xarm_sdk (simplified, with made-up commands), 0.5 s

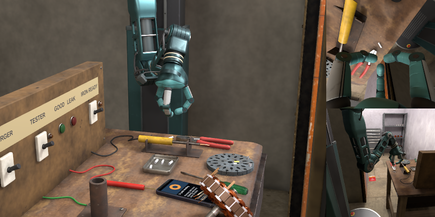R 347 185 76, 0 0 -100, -100 0 0, 17, tips 0 -17 137, 14 8 136, -14 8 136. Camera 1636 536 494, -92 -27 -28, -28 96 0
arm.set_servo_cartesian([347.3, 184.8, 76.4, 179.9, 0.1, -90.1])
arm.set_gripper_position(96)
arm.move_thumb(0.0, -16.9, 136.5)
arm.move_index(14.0, 8.1, 136.4)
arm.move_middle(-14.4, 8.3, 136.2)

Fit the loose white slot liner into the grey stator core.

arm.set_servo_cartesian([347.2, 184.8, 69.3, 179.9, 0.0, -90.2])
arm.set_gripper_position(97)
arm.move_index(14.2, 8.1, 136.8)
arm.move_middle(-15.1, 8.2, 136.4)
